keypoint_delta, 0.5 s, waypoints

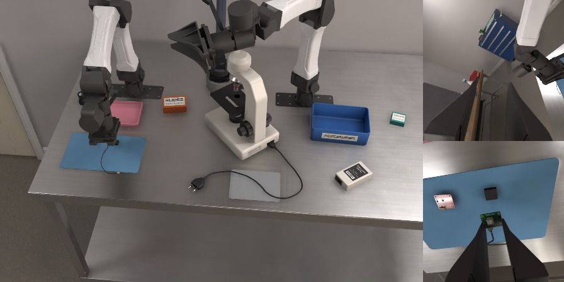R -336 1124 1041, -1 99 -11, 100 1 -5, 24. L -111 750 1034, -97 15 -21, 7 94 35, 42. Camera 1176, -1 74 67, 100 2 0

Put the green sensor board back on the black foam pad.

R501514509504499498495499499 L500500500500500500500500500
